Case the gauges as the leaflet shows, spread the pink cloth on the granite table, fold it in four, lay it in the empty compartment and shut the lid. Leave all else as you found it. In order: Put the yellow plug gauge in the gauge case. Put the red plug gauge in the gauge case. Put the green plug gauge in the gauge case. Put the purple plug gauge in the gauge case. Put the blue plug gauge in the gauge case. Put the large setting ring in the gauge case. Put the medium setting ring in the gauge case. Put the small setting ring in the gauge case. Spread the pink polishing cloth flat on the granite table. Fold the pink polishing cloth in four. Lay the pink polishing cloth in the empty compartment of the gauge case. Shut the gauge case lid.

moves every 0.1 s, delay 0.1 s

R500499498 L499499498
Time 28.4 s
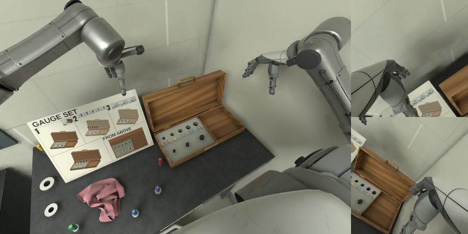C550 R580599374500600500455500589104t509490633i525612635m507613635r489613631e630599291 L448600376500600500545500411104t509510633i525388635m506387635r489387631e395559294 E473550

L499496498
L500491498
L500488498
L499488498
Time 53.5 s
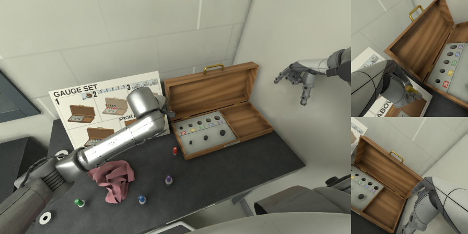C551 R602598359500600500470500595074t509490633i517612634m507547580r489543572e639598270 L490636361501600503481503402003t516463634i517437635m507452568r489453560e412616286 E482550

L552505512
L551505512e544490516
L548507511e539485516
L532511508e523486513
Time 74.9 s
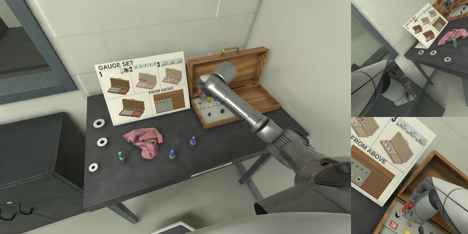C551 R536647408499600504470496595003t516536634i518563635m507549567r489547560e594620312 L359623289501600504487504401000t517461635i517439636m507453580r489456571e355551177 E482550

R501506498
R501508499
R501509499
R501508499
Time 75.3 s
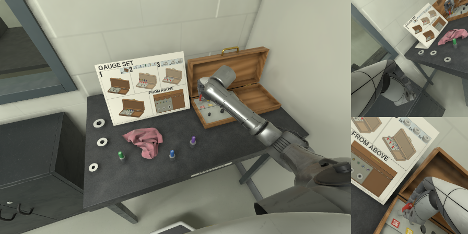C551 R536650408500600505470495595003t516536634i518563635m507549567r489547560e594621311 L359623289501600504487504401000t517461635i517439636m507453580r489456571e355551177 E482550

R501508499
hold
hold
R501499500
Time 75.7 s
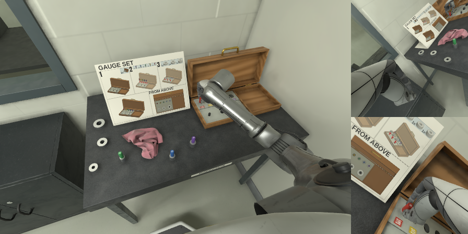C551 R536654408500600505470495595003t516536634i518563635m507549567r489547560e593622310 L359623289501600504487504401000t517461635i517439636m507453580r489456571e355551177 E482550

hold
Rt502512496i502488496
R501499499t500504499i500496499
Rt500499500i500501500
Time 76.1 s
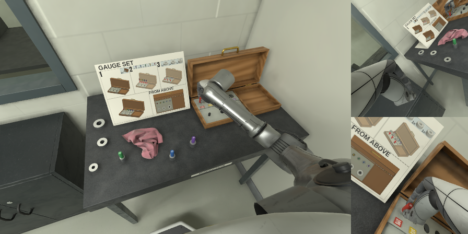C551 R536654408500600505470495595003t516536634i518563635m507549567r489547560e593622310 L359623289501600504487504401000t517461635i517439636m507453580r489456571e355551177 E482550

hold
Rt500499500
Ri500501500
Rt500498500i500502500
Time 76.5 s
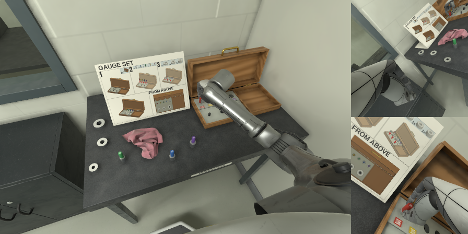C551 R536654408500600505470495595006t516534634i518565635m507549567r489547560e593622310 L359623289501600504487504401000t517461635i517439636m507453580r489456571e355551177 E482550

Rt500498500
hold
Ri499502500m500499505r500498504
R501497499r500497507
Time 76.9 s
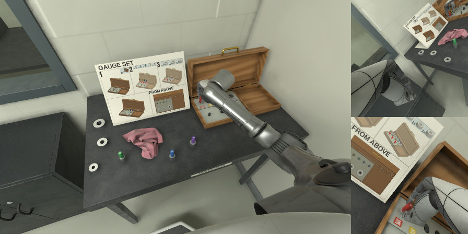C551 R536654408500600505470495595009t516532634i518567635m507549567r489547560e593622310 L359623289501600504487504401000t517461635i517439636m507453580r489456571e355551177 E482550

R501488499m500499508r500497507
R499478497t500499500i499502500r500499506
R487475487500498500500t500498500m500501504r500500504
R474477476500497500500m500500502r500500503
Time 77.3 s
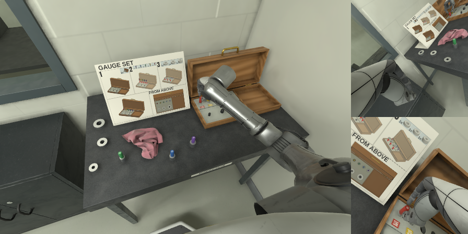C551 R535648407500600505469495595010t516532634i517570636m507547576r489544569e594621311 L359623289501600504487504401000t517461635i517439636m507453580r489456571e354551177 E482550

R465486468499496500500m500500502e491504501
R460495464499495500500m499500502
R459499463499495500500m499500502
R459500462499496500500m500500502 L501499499
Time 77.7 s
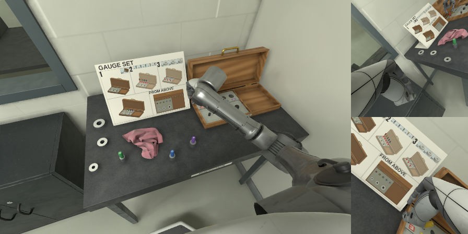C551 R519643393499600505463495593012t515531634i516570636m507547578r489544571e590623311 L359623289501600504487504401000t517461635i517439636m507453580r489456571e355551177 E482550

R459499462499496500500m500500502
R459499463499495500500
R460499463499495500500
R460500463499495501500
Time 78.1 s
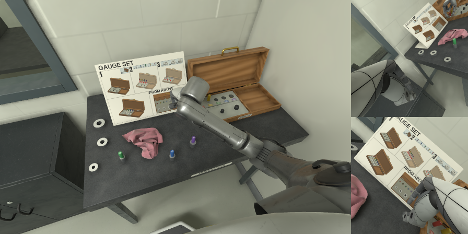C550 R500642377499600505457496590012t515531634i516571636m507547580r489544571e581629309 L359623289501600504487504401000t517461635i517439636m507453580r489456571e355551177 E482550

R460499463500495501500
R460499463500495500500
R460499463499495500500e471506499
R460499464499496500500e470504499
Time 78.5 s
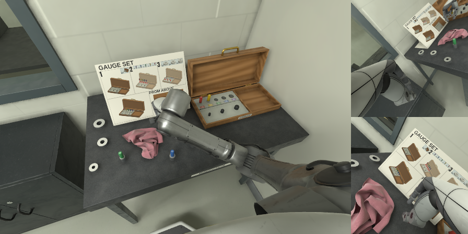C550 R482642361499600504451496587012t515531634i516571636m507547580r489544571e569633306 L359623289501600504487504401000t517461635i517439636m507453580r489456571e355551178 E482550

R460498464499496500500
R460499463499495501500
R460499463500495501500e468502496
R460498463500495500500e473493510
